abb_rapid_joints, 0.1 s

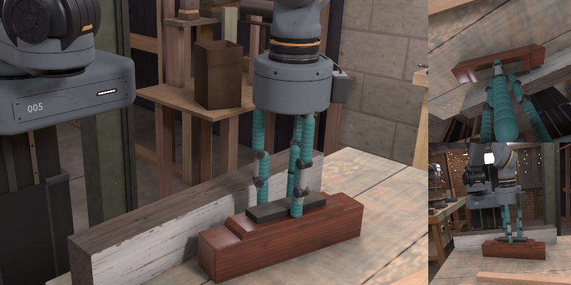R joints 4 -35 30 115 -10 40 6, 502 163 83, 0 0 -100, 25 -97 0, 43. Torso joints 863. Camera 893 -364 418, -66 66 -36, 70 71 1
MoveAbsJ [3.5,-34.6,30.3,115.4,-10.2,40.1,6.3], vmax, fine, tool0;
g_MoveTo 42.9;
Set_torso [863.5];

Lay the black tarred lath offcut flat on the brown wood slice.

MoveAbsJ [3.5,-34.6,30.4,115.5,-10.2,39.9,6.4], vmax, fine, tool0;
g_MoveTo 65.1;
